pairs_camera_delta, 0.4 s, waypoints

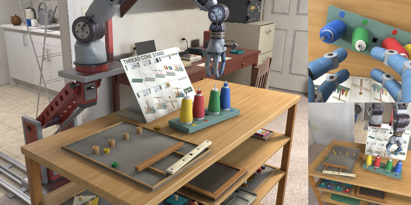R 265 -130 1492, 0 94 33, -50 28 -82, 33, tips 18 -25 146, 18 24 146, -18 24 147, -18 -24 147. Base. Camera 564, 0 -95 -32

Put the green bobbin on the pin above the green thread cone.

position x=-100 y=+35 z=-110 rotation rx=-0.1 ry=+22.3 rz=+7.4 grip=+1 thumb thumb_x=+0 thumb_y=+0 thumb_z=+0 index index_x=+0 index_y=+0 index_z=+0 middle middle_x=+0 middle_y=+0 middle_z=+0 ring ring_x=+0 ring_y=+0 ring_z=+0 | base forward=+0 left=+0 turn_left=+0.0
